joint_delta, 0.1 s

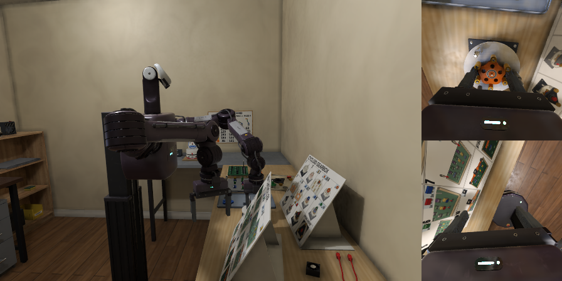R joints 138 71 -133 137 -82 11 -143, 334 -281 164, 0 0 -100, -92 -40 0, 110. L joints 100 8 -116 81 -67 13 73, 506 16 65, 0 0 -100, 100 -1 0, 66. Torso joints 690. Base. Camera 430 -1085 545, -11 98 -15, 99 11 -3

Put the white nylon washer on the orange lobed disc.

L501500500500499501500509 B500500500
